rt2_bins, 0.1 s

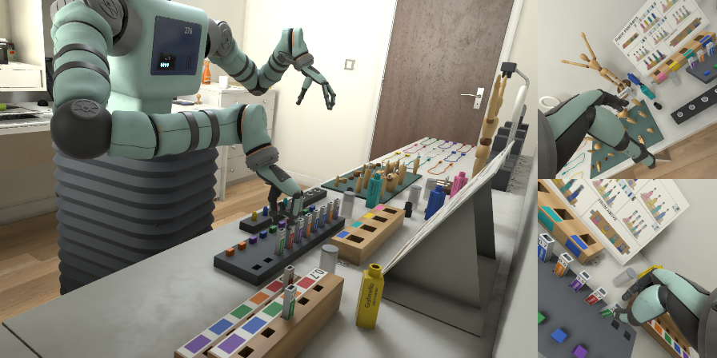R 483 -179 89, 0 0 -100, 98 -18 0, 9, tips 13 24 105, 13 55 105, 5 37 62. L 359 331 266, 0 0 -100, -100 0 0, 81, tips 13 10 103, 18 -89 104, 3 -90 105. Base. Camera 722 -863 396, -36 89 -29, 91 40 10

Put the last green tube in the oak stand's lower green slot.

0 128 128 125 128 128 128 245 128 130 128 128 126 128 128 128 128 128 128 128 128 128 128 0 128 128 128 128 128 128 128 128 128 128 128 128
